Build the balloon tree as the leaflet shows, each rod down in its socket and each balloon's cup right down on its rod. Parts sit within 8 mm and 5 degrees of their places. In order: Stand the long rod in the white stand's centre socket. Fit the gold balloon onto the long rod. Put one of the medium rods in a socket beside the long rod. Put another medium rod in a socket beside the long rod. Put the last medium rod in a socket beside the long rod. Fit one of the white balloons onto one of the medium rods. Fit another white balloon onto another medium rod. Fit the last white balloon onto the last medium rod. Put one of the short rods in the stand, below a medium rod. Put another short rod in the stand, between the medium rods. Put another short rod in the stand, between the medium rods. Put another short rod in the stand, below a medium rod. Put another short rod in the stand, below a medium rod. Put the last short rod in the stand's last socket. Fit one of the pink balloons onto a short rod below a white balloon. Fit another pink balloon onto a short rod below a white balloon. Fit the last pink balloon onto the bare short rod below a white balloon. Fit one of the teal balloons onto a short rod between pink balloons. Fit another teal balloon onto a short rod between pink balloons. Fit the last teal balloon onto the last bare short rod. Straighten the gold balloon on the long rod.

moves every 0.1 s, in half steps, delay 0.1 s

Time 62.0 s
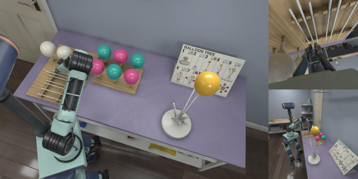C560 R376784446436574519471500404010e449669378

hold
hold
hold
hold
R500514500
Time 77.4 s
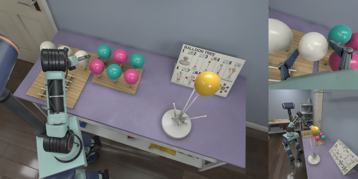C560 R421769461529565570589455504124e428652368

hold
hold
hold
R500500500500500500472
hold
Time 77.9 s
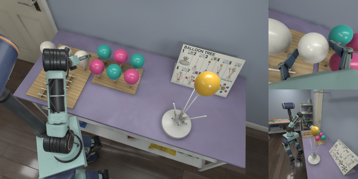C560 R422769462529565570589455504124e428653369

hold
hold
hold
hold
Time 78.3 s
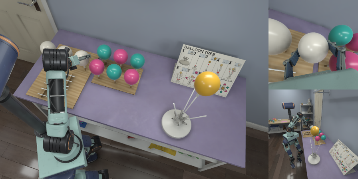C560 R422769462529565570589455504104e428653369

R500498500500500502500
R500488500500502502500
R500474500501504504493
R498458500
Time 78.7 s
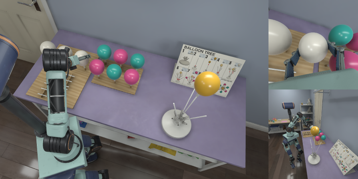C560 R422768462529565570590456504101e428652368

R500444500
R513428502500504498500
R527416503500506498500
R548410505500510498500
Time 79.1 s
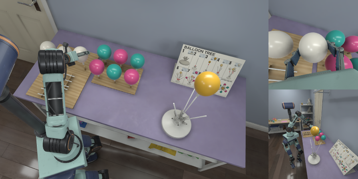C560 R423757463530565570590457502099e428646361

R564416504500514498500
R578422505499518496500
R588428501499520496500
R591436499499522496500
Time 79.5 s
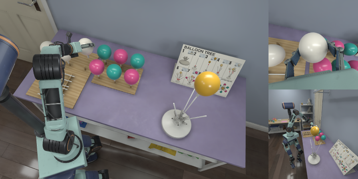C560 R436738463537565566589456493099e430639350

R595442496497522496500
R596448492497520496500
R601452485497520496500
R600456479496520499500
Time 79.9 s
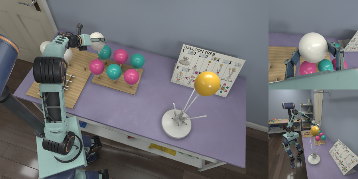C560 R456725462549565559586453480099e434636345

R601458474496520499500
R598462469494520499500
R601462462494520499500
R598466461494518499500
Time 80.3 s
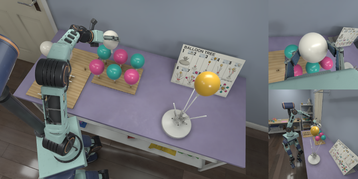C560 R478716456557567548582452469099e437635341

R600468456494518499500
R597472453492516500500
R594474451492516502500
R594474451494516501500
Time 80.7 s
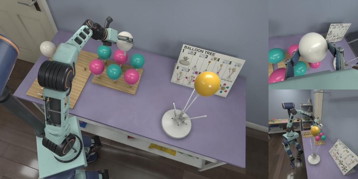C560 R500709447562569537578450462099e441634338

R596476449492516502500
R594476447492516502500
R595478445494514501500
R595478445494514499500
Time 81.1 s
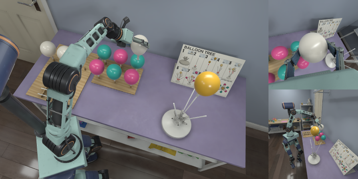C560 R521703435565572525574449455099e446635337

R593478445494514499500
R596478447494514501500
R594480447494514501500
R595480445494514501500
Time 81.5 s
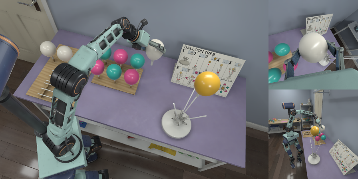C560 R541698423566574515569448450099e452637336

R595480445496514499500
R595482445496514499500
R593482443496512499500
R593482443496512499500
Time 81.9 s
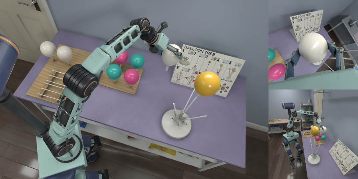C560 R562694411566575505564446445099e461641338

R593484441498512498500
R593486441498512498500
R592486439498512498500
R579488446498512498500
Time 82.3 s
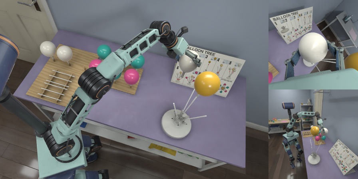C560 R583691398566575497559445441099e473648340

R563490455497510496500
R543492469497506496500
R525496483
R513498491
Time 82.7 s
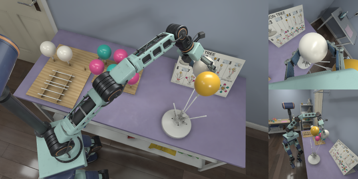C560 R597689388566574491555444438099e482657342

hold
hold
hold
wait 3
R498504500498500500500
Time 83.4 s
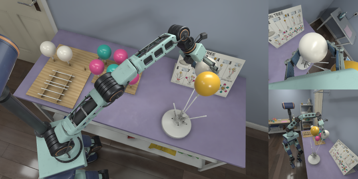C560 R598688387567574491555443438099e483658342

R496510499498498498500
R495514497
R495514495500498498500
R497516494
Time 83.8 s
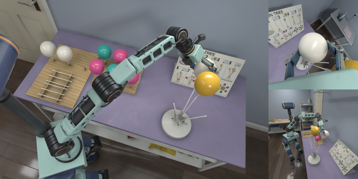C560 R597690387568573491555442439099e481656341

R499518494
R497522493
R497528493
R497526493
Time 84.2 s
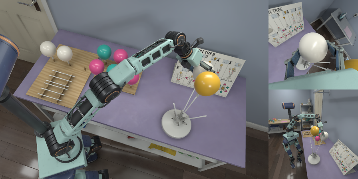C560 R597695385568573491555442440099e480653339

R497520494
R497512496
hold
hold
